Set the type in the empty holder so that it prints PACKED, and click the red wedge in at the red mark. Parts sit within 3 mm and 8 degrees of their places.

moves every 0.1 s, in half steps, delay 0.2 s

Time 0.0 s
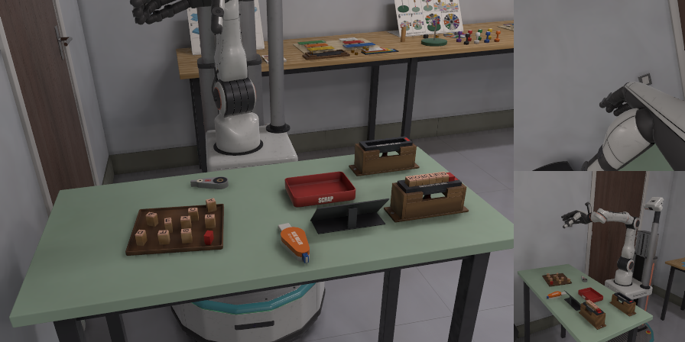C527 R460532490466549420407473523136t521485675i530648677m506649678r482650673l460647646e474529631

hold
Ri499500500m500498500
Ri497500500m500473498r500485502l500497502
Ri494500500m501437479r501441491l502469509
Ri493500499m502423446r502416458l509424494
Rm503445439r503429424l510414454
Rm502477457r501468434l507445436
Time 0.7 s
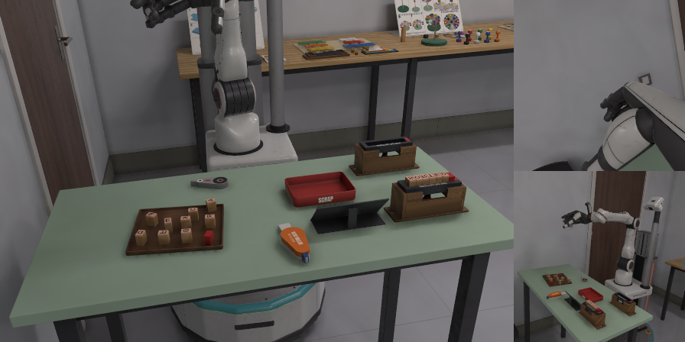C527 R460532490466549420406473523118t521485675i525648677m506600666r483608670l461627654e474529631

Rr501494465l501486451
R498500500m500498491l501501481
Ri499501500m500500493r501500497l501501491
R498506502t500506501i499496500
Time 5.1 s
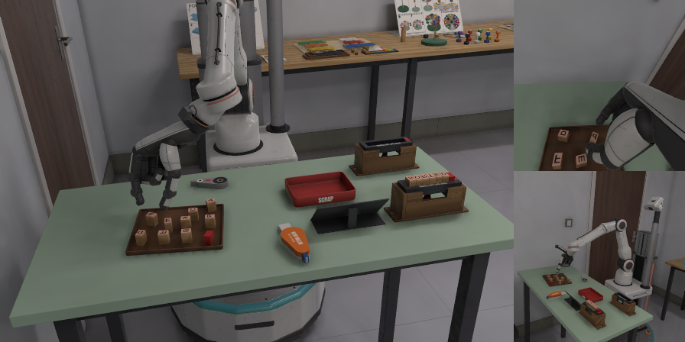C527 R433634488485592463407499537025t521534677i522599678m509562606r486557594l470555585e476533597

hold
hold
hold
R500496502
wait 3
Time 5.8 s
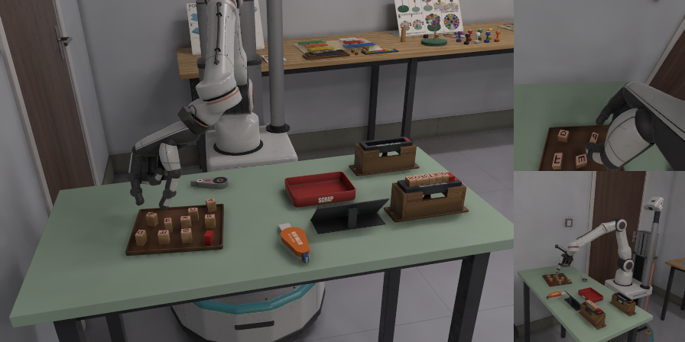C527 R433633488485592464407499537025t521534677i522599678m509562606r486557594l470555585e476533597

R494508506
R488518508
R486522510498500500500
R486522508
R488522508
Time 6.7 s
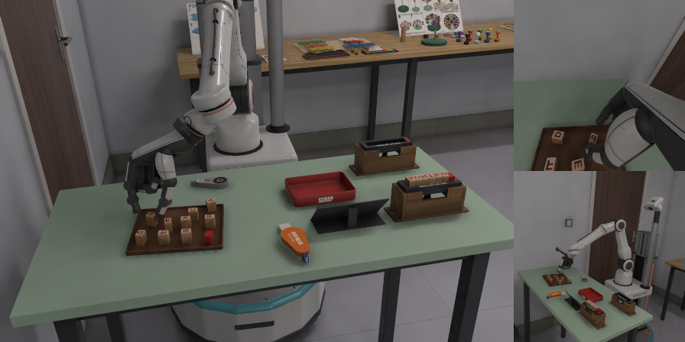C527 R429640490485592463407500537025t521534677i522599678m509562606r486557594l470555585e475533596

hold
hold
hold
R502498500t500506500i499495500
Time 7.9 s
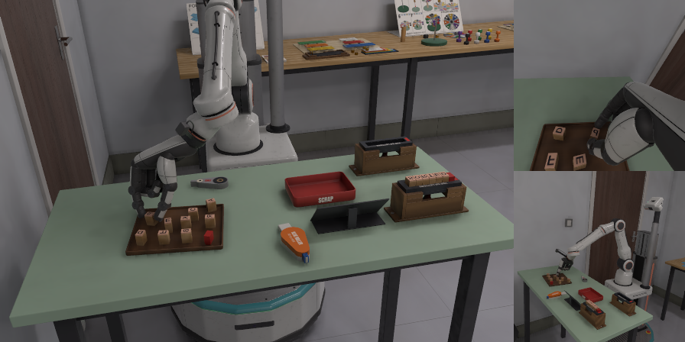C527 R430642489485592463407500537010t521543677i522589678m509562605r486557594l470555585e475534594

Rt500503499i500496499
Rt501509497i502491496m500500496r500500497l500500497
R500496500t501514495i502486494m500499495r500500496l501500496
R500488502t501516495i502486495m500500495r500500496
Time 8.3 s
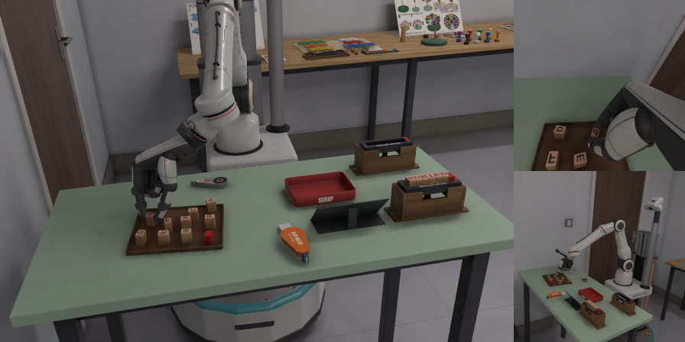C527 R431642489485592463407500537007t521545677i522585679m509562605r486557594l470555585e475534594

R500474502i502486496m500500495r500500496l501501496
R498450502500494498500m500500495r500500496
R500430502500488498500m500500496r500501496l501501497
R506414506500480498500m500500496r500501496l500501497
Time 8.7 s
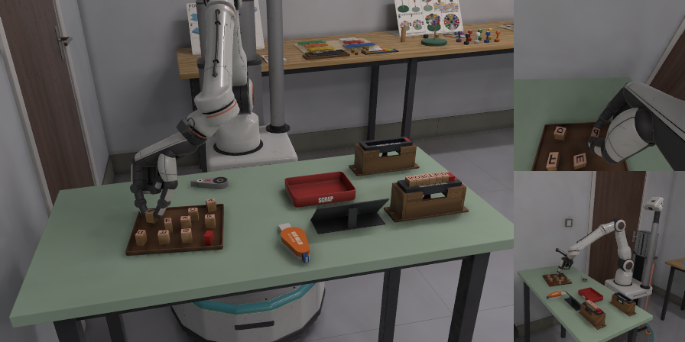C527 R431640489485592463407500537005t521546676i522584678m509562600r486557589l470556580e475533595

R514410510498472500500m500500496r500501496l500501497
R528418516498468500500
R544432522498468502500m500500496r499501496l500501497
R560448528500468502500
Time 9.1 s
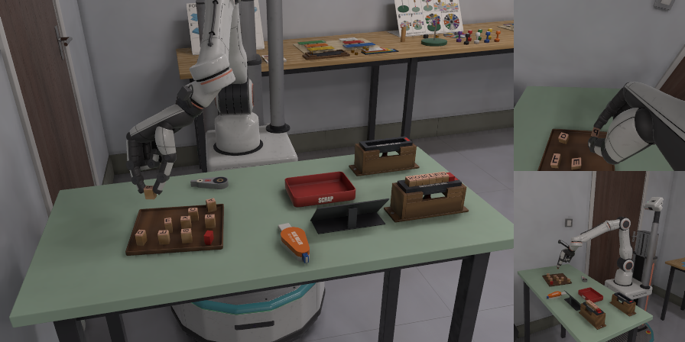C527 R433622490491592461403501523005t521546676i523584678m509562594r486558584l470558576e475530609

R570464532502466500500t502515496m500501497r499502498l500501498
R576482535504464500500
R584492535504464500500m500502498r500502499l500501499
R584498535504464498500
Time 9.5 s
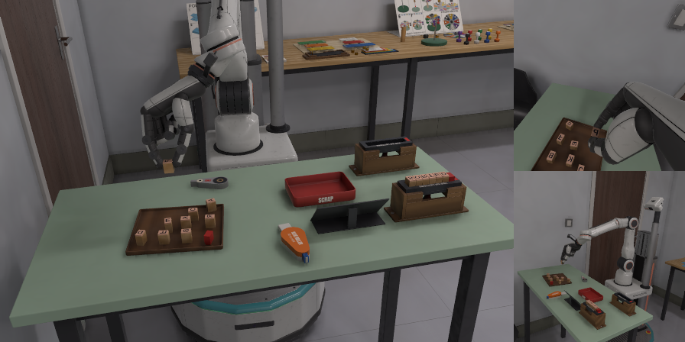C527 R445611495500592460400499498005t521546676i523584678m509562590r486559580l469559573e476528626

R586500537504462498500
R586500537504462498500
R586500537504464498500
R588500537504464498500
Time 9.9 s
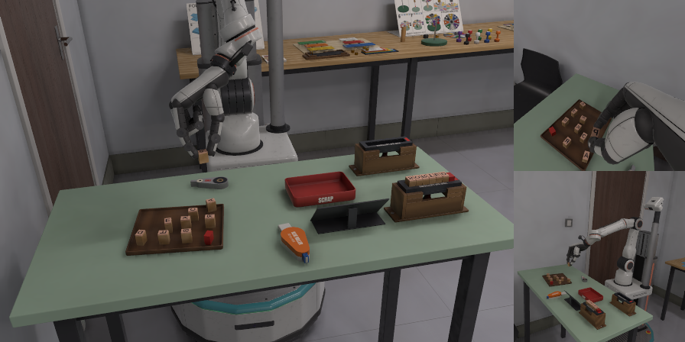C527 R465610503510593464404498471006t521546676i523584678m509564589r486560580l469560572e474530641

R590502537502462498500
R588502535502462498500
R586500535502464496500
R588500535502462496500
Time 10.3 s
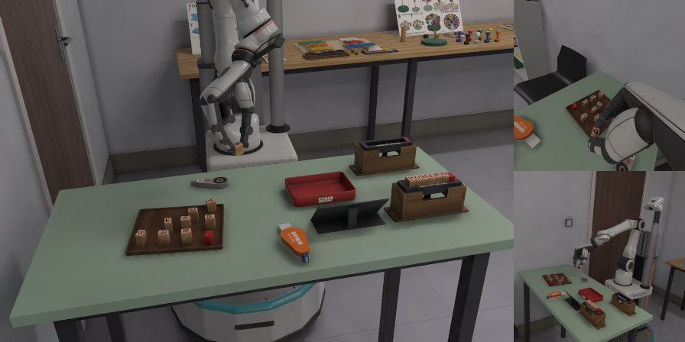C527 R484610512518593469416498446006t521546676i523584678m509564589r486560580l469560572e468532650

R586502535502462498500
R588500535502464498500
R588500535502464498500
R588502535502462498500
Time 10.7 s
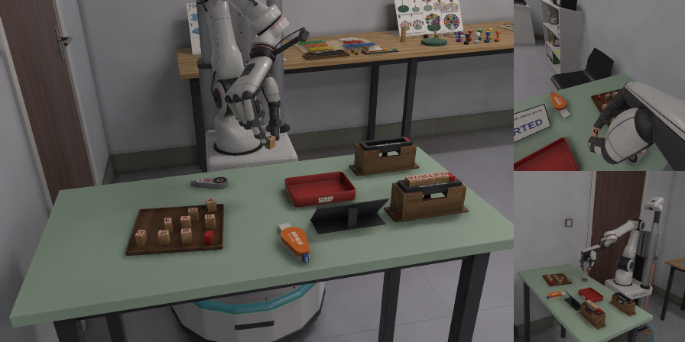C527 R504610520525594476434498425006t521546676i523584678m509564589r486560580l469560572e462535655

R588502533502462498500
R588500533504462498500
R586498533504462498500
R586500533502464496500
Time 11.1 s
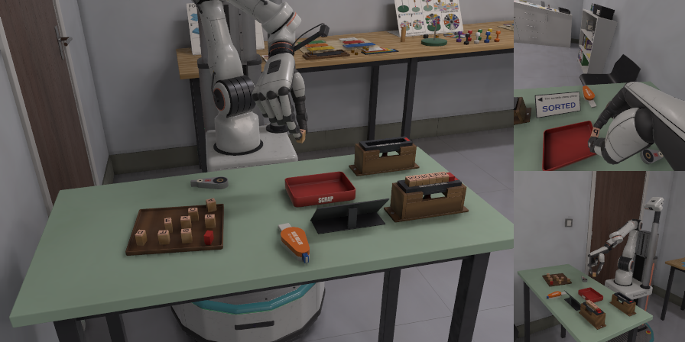C527 R523610528529594484457498410006t521546676i523584678m509564589r486560580l469560572e456536654

R586500533502464496500
R588500533502462498500
R584500531502464498500
R574500528502468496500
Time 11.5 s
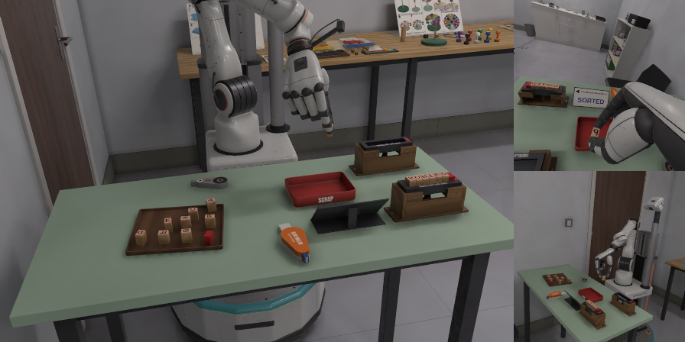C527 R542610536532595494483500401006t521546676i523584678m509564589r486560580l469560572e455534649

R560500522502474496500
R540498514500484496500
R524500508500490496500
R512500504
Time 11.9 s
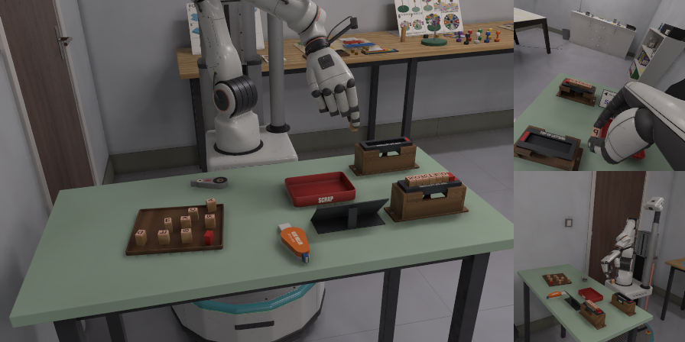C527 R558610542532595502507500400006t521546676i523584678m509564589r486560580l469560572e457533644

R502500500502498498500
hold
hold
hold
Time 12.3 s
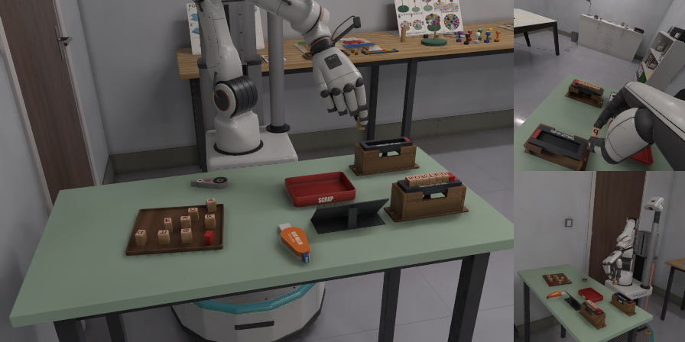C527 R562610544533594504512500401006t521546676i523584678m509564589r486560580l469560572e457532642

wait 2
R498500498
Rt503515496r500501499
R498500500
hold
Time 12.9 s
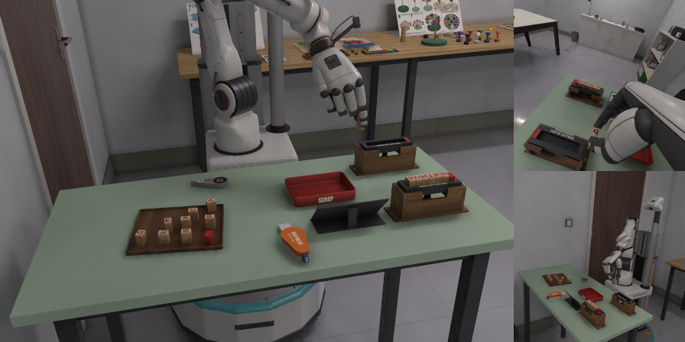C527 R562610543533594504512500401006t521546676i523584678m509564589r486560580l469560572e458532643

hold
R508502506
R518506512498498500500
R526512516
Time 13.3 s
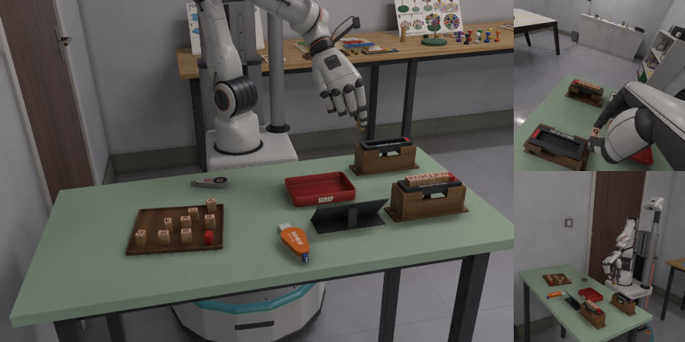C527 R562610543533594504512500401006t522546676i523584678m509564589r486561579l469560572e457532643

R530518518496498500500
R530524518496496500500
R524526516
R514526510
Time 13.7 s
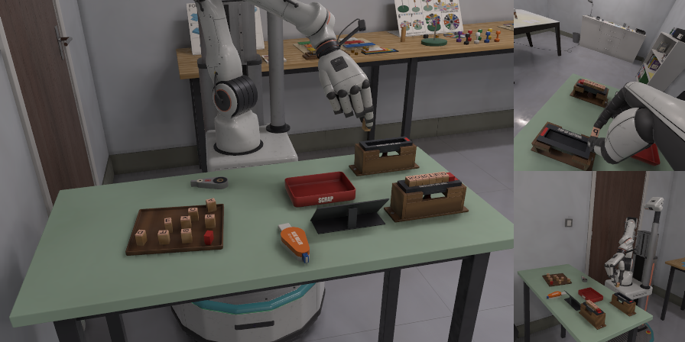C527 R567613547533594503513498401006t522546676i523584678m509564589r486561579l469560572e458531639

R506522506
R500514502
hold
hold
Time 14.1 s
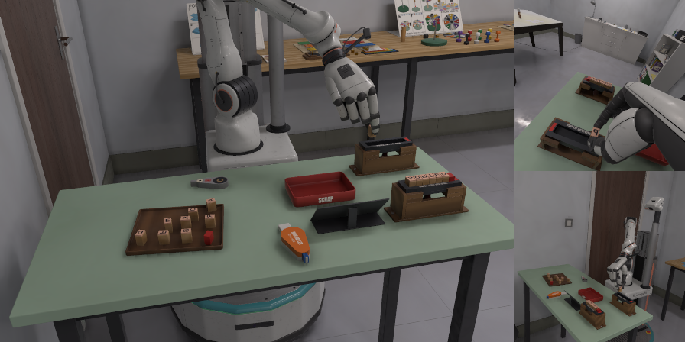C527 R571619549533594502514498401006t522546676i523584678m509564589r486561579l469560572e460531637

hold
R498500500498498500500
R496506500498496498500
R496508500
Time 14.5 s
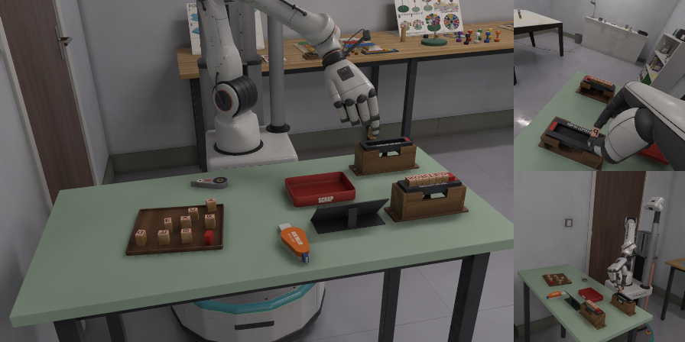C527 R571620549533594502515497401006t522546676i523584678m509564589r486561579l469560572e460531637

R496508500
R496510500
R496510500
R496510500
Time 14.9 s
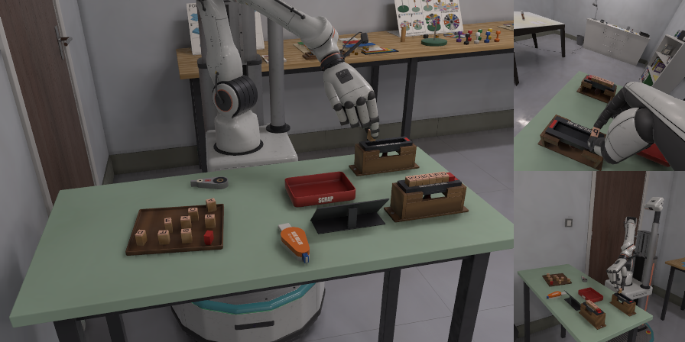C527 R571622549534594502516497401006t522546676i523584678m509564589r486561579l469560572e460531637

R496510500
R498510500
R498508500
R498510500
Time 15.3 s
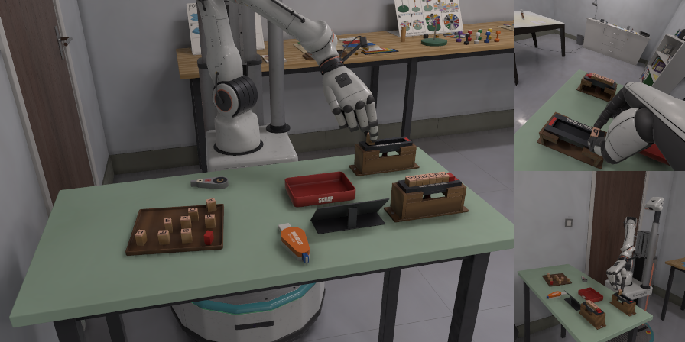C527 R570624549534594502516497401006t522546676i523584678m509564589r486561579l469560572e460531637

R496510500
R496508500
R496502498
R496502498
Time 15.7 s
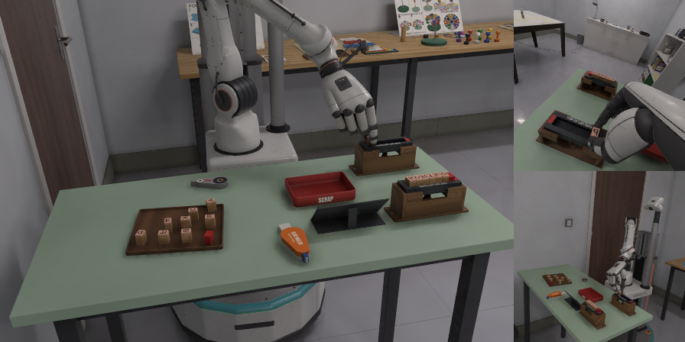C527 R570626549534594502516497401006t522546676i523584678m509564589r486561579l469560572e461530636

R496502500
Rt500514496i502485495
hold
hold
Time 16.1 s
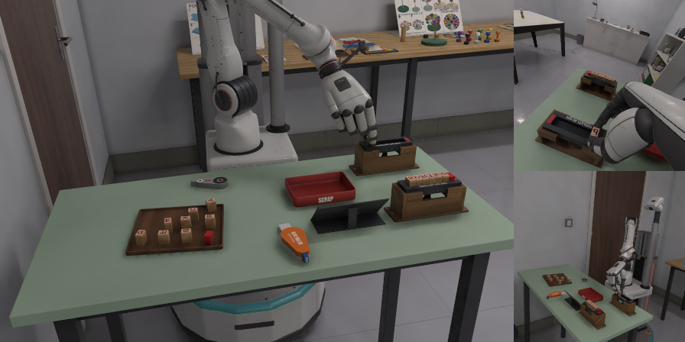C527 R570626549534594502516497401006t523547676i523584678m509564589r486561579l469560572e461530636

R496502500500500496500t500507498i501492498
R494502500500500492500t501500500i501500500
Rt500499500i500501500
Rt500498500i500501500
Rt499497500i499501499
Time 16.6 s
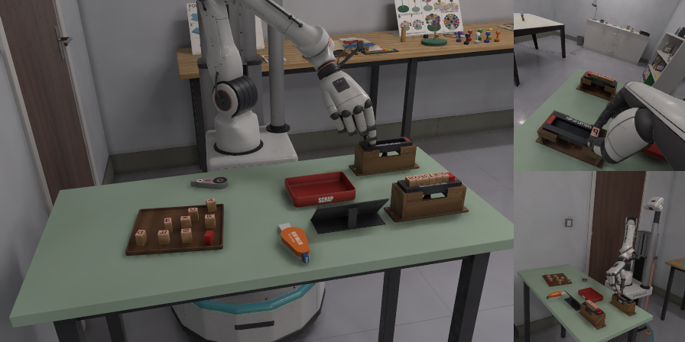C527 R570626549537593503516496401007t523546676i522585679m509564589r486561579l469560572e460531637

R498498500t500496500i500502499
R498490500t499490500i499510499m500498506r500498505l501498504
R498474500500502500500t498488500i499513500m500500507l500498504
R492452498498506500500t498493500i499509500m500498511r500497510l501497508
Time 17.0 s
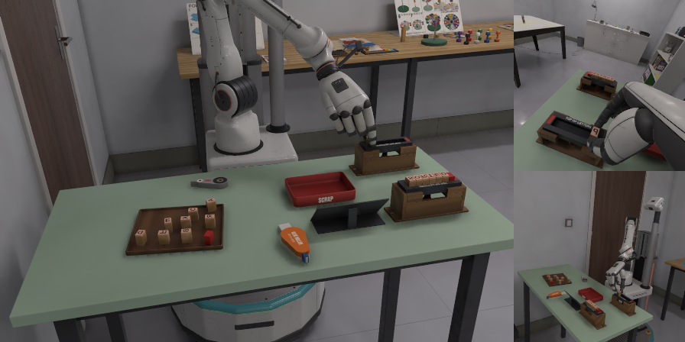C527 R569626549537593503516496401010t523544676i522587678m509564589r486561579l469560572e460531638

R482438494498512498500m499500506l500499505
R458442484500520498500m499501505r500500505l500500504
R432452474502528500500m500500503r500500503l501500502
R414468463504532502500m500500503r500500503l501500502
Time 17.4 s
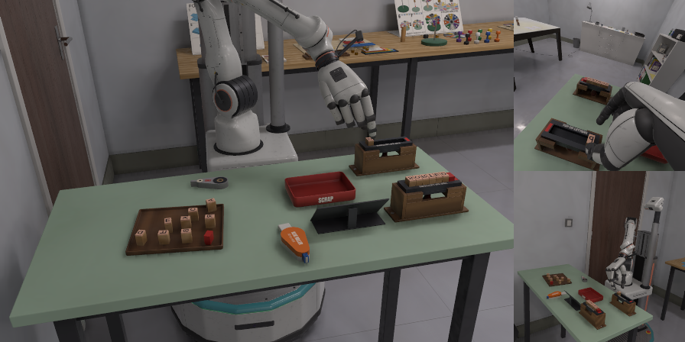C527 R568617548538593500511495401025t521534676i521599678m509562599r486558589l469556580e456532640

R406484459504532502500m500500503l501500502
R402494457502534504500m500500503r500499502l500500502
R400498457502536504500l500499502
R400500455502536504500m500499502
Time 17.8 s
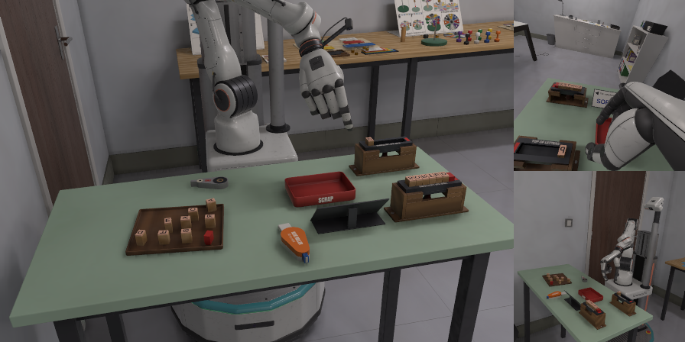C527 R551610541538592494489498401025t521534676i521599678m509562602r486558592l470557582e452535648

R400502455502536504500l501499501
R402502455500536504500
R402500455498534504500
R400500457498534504500
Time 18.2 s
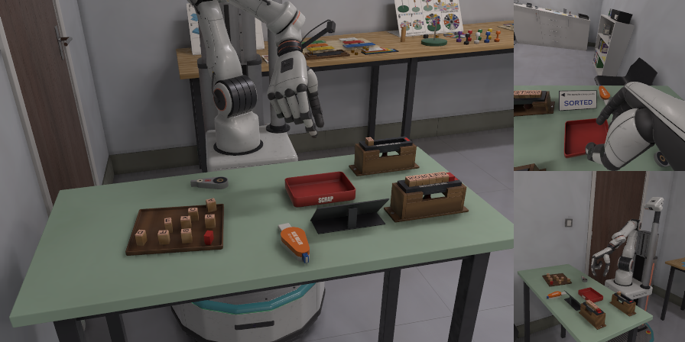C527 R529610531534593486463500407025t521534676i521599678m509562605r486557593l469556584e454536655

R400500459496536504500
R402500459496534504500
R402500457496534502500
R402502457494534502500
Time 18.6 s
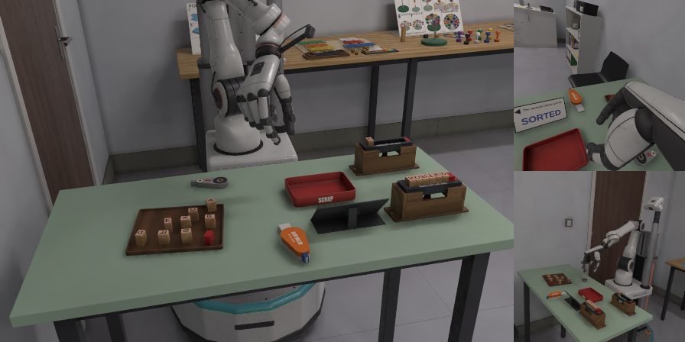C527 R508610521529593477441499419025t521534676i521599678m509561605r486557594l470555584e461536657

R402504457494534502500
R404516457496534502500
R410534461498534502500
R426560468500532500500
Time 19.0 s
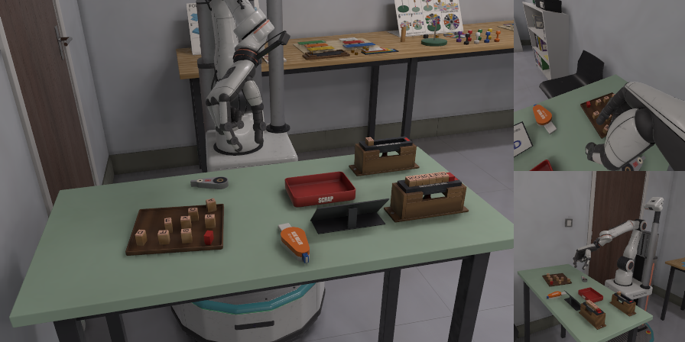C527 R486610511523592468423497436025t521534676i521599678m509561605r486557594l470555584e468534655

R446580476502530500500
R468582486502526500500
R484570492500520500500
R494550498500514500500
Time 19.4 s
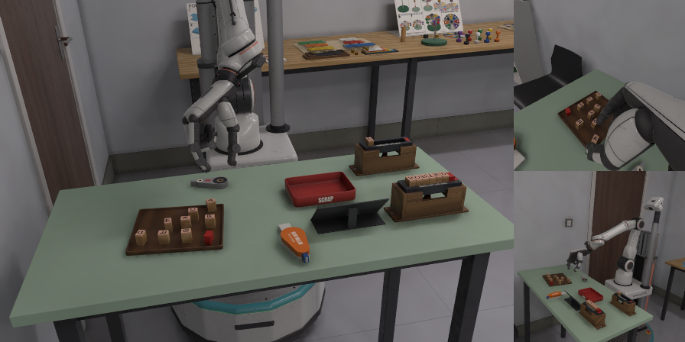C527 R470622504517592465411499455025t521534676i521599678m509561605r486557594l470555584e474530642

R500530500500508502500
R500512502
hold
hold
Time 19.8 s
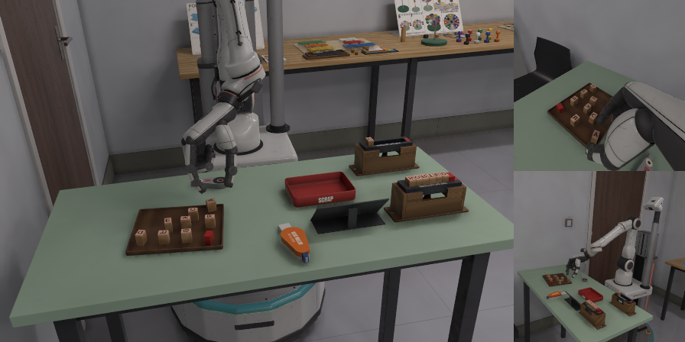C527 R468633503513592463406499465025t521534676i521599678m509561605r486557594l470555584e475529633

hold
R494510498
R488518498500500498500
R484522496
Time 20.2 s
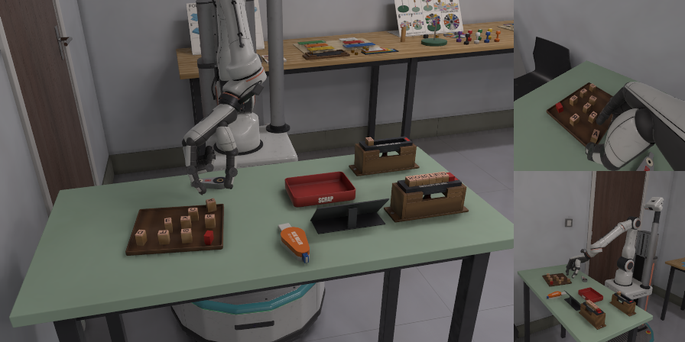C527 R468634503512592463406499465025t521534676i521599678m509561605r486557594l470555584e475529633

R484522498
R488522498
R492520500
R496514500
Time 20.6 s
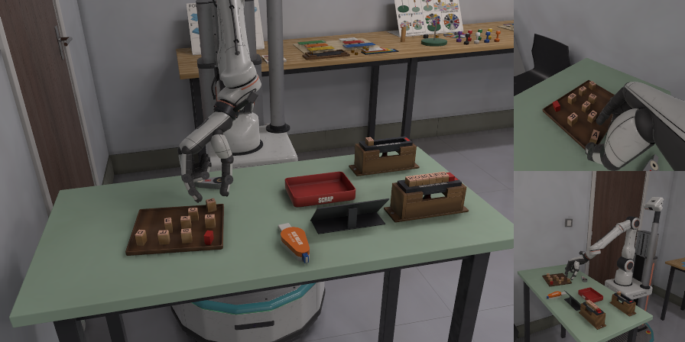C527 R465639502513592464406500465025t521534676i521599678m509561605r486557594l470555584e475528630

R498510500
R500506500
hold
hold
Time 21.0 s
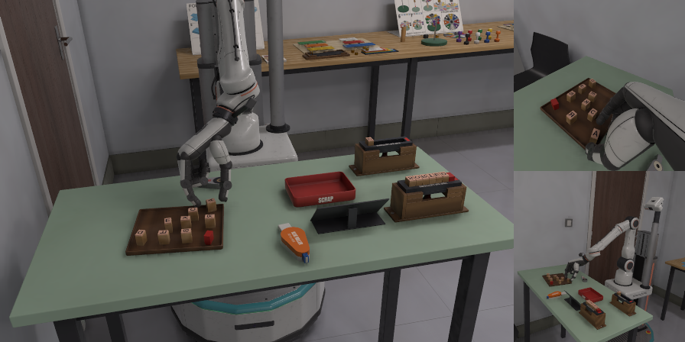C527 R464642502513592464406500465025t521534676i521599678m509561605r486557594l470555584e476528628

hold
hold
hold
R500498502
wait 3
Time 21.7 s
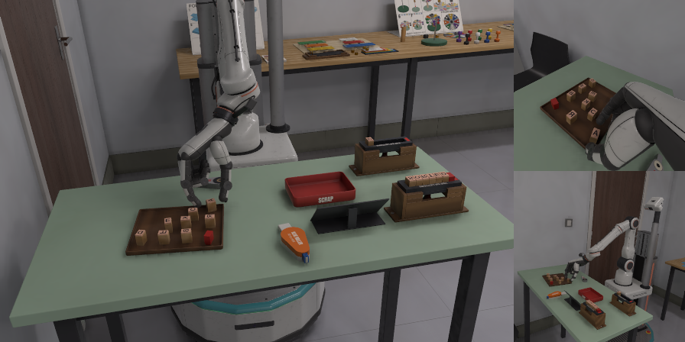C527 R464642502513592463406499465025t521534676i521599678m509561605r486557594l470555584e476528627

Rt500504500i500496500
R498502500
Rt500504500i500496500
Rt500503500i500496500
Rt500503500i500496500
Rt500503500i500496500
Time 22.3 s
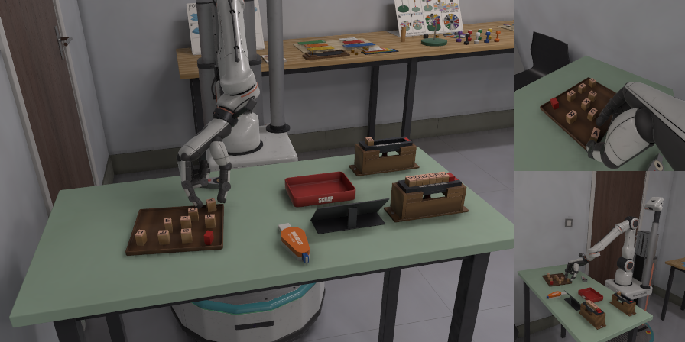C527 R464642502513592464406500465019t522538676i522596678m509561605r486557594l470555584e476528627

Rt500503500i500496500
Rt500503500i500496500
R500500500t500503500i500496500
Rt500503500i500495500
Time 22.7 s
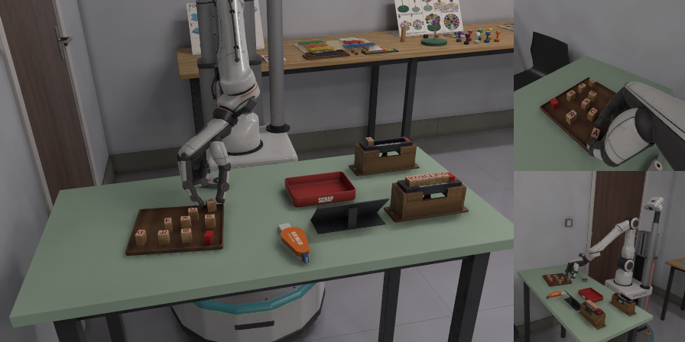C527 R464642502513592464406500465013t522542676i522591678m509561605r486557594l470555584e476528627

Rt499503500i500495500
R500496500t499503500i500495500
R500488502t500499500i500499500
R500474502t501505499i501494498m500500499r500501499l500500499
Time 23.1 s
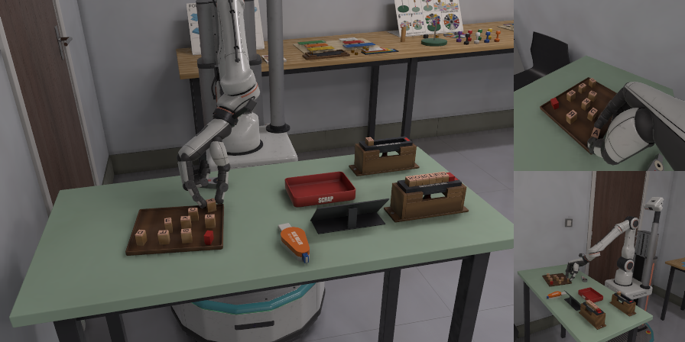C527 R464642502513592464406500465008t521545676i522586678m509561605r486557594l470555584e476528627

R500452500500496500500t502511497i502489496m500500496r500500496l500500496
R500430500500492500500t502515496i502487496m500500495l501500496
R508414504500486502500i502488496m500500495r500500496l501501496
R522404510498480504500t502515496i502487496m500500495r500500496l501501496
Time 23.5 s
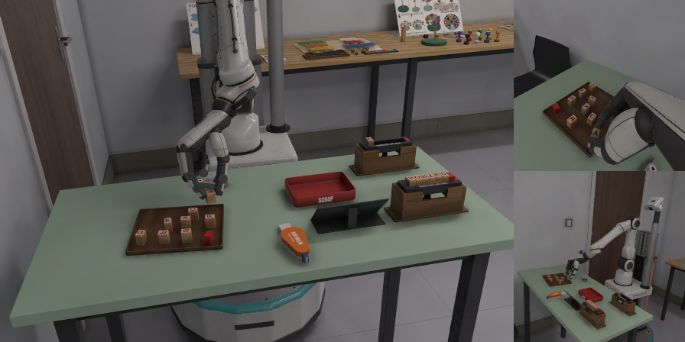C527 R464635502514592464407499463006t522545676i523584678m509562603r486557591l470555582e475529631

R542410520496476506500m500500496r500500496
R562428526496472504500m500500496r499501496l500501497
R580452533498470502500m500500496r499501496l500501497
R590472537502468500500
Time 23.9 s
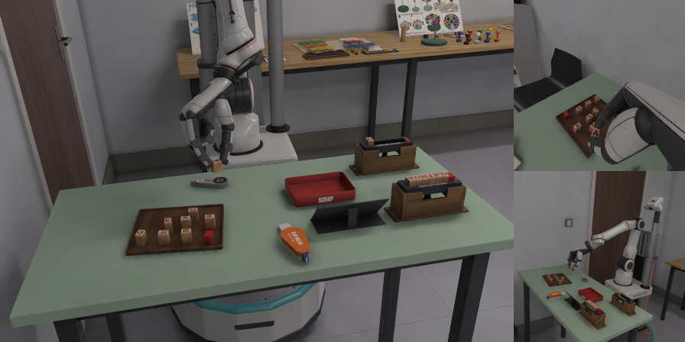C527 R471615505516592464414495450005t522546676i523584678m509562597r487557586l470556577e473531646

R594490539504466500500m500500496r500501496l500501497
R596498539506466500500m500500496
R596502539506468498500
R598502539506466498500m500502498r499502499l500501499
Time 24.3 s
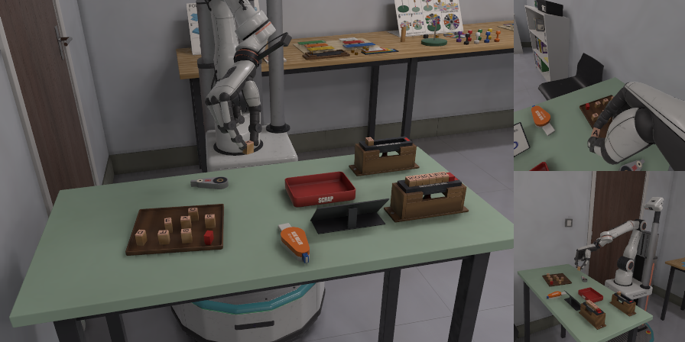C527 R491610514522593469428494431006t522546676i523584678m509562592r486558582l469558574e467534656

R596502539506466498500
R598502539508466498500
R598502541506466498500m500500499r500502499
R596502541504466498500
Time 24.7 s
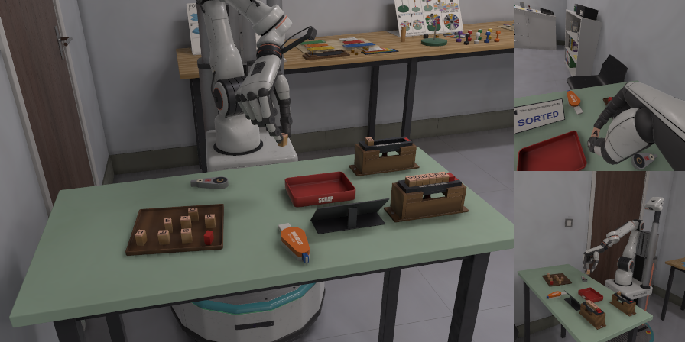C527 R512610523527594478447496415006t522546676i523584678m510564590r485559580l469559573e460536657

R598500539504466498500
R598500539504466498500
R598502541504466498500
R598502541504466498500
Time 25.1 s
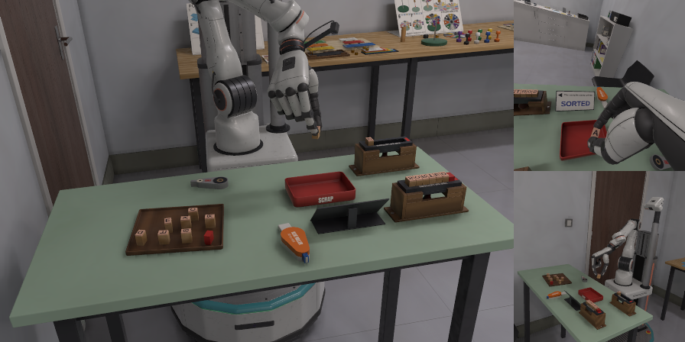C527 R534609532530595488469497405006t522546676i523584678m510564589r486561580l469559572e455535652

R600502539502466498500
R598502539502468496500
R596508539502468496500
R592516539500468496500
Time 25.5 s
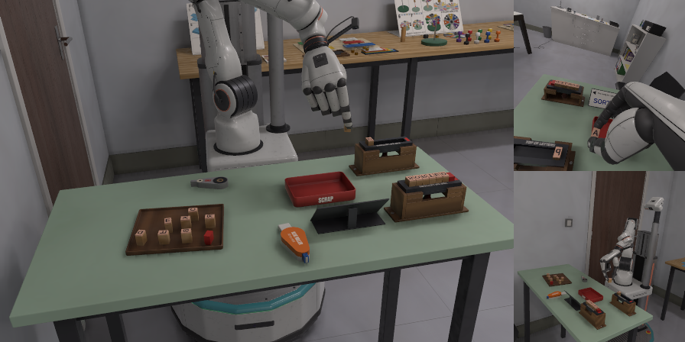C527 R555609541531595496494498400006t522546676i523584678m510564589r486561580l469559572e455533644

R574530530500474498500
R552540520502480498500
R526536510
R508526504502496498500
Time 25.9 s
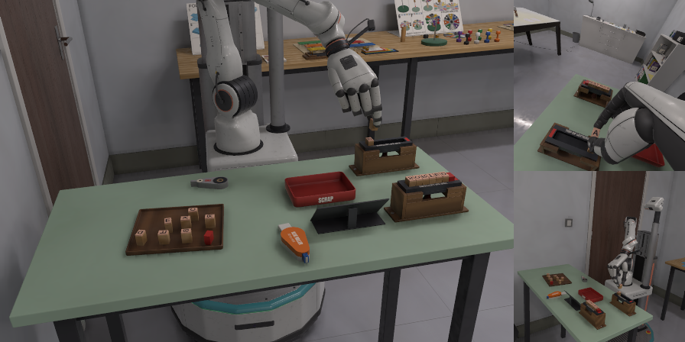C527 R573614549531595503514498401006t522546676i523584678m510564589r486561580l469559572e460531636

R500516500502498498500
hold
R496500500
hold
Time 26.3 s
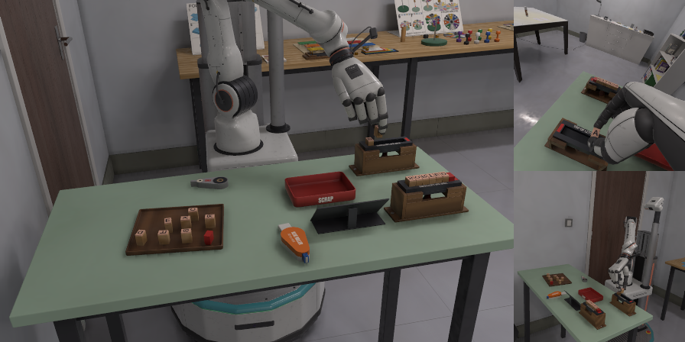C527 R576619549531595505518500402006t522546676i523584678m510564589r486561580l469559572e463530634

hold
hold
R498502500
R498506500500502500500
R498510500
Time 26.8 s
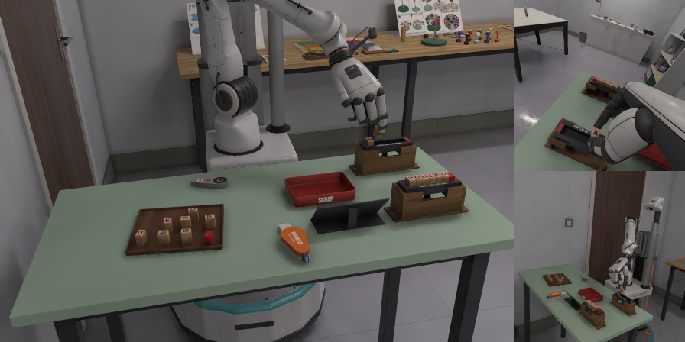C527 R575619550532595505518500402006t522546676i523584678m510564589r486561580l469559572e463530634

R498510502
R496510502
R496510500
R496510498
